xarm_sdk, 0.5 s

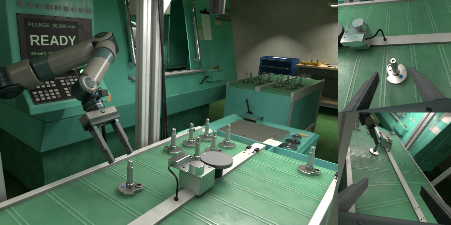R 533 -113 239, 59 69 -43, 80 -45 39, 128. L 644 358 118, 63 8 -77, 12 -99 0, 77. Camera 1292 -181 508, -61 74 -28, 76 65 4
right.set_servo_cartesian([532.7, -113.3, 238.9, 137.6, -54.6, 97.5])
right.set_gripper_position(850)
left.set_servo_cartesian([643.9, 358.2, 117.5, 179.9, -39.6, 7.1])
left.set_gripper_position(509)

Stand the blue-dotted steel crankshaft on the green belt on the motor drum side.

right.set_servo_cartesian([532.8, -113.1, 238.8, 137.5, -54.7, 97.6])
left.set_servo_cartesian([672.1, 361.6, 84.5, 179.9, -39.6, 7.1])
